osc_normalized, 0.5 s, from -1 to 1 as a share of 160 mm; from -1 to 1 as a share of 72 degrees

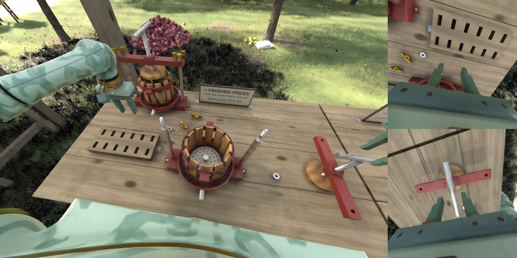R 386 -489 1006, -1 1 -100, -100 3 1, 42. L 471 331 980, 0 -1 -100, -1 100 -1, 42. Base. Head 9 54. Camera 137 11 1368, 58 9 -81, 15 -99 0

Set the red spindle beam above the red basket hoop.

[0.000, -0.004, -0.045, 0.001, -0.006, -0.007, 0.24, 0.000, 0.000, 0.000, 0.000, 0.000, 0.000, 0.24, 0.000, 0.000, 0.000, 0.000, 0.000]
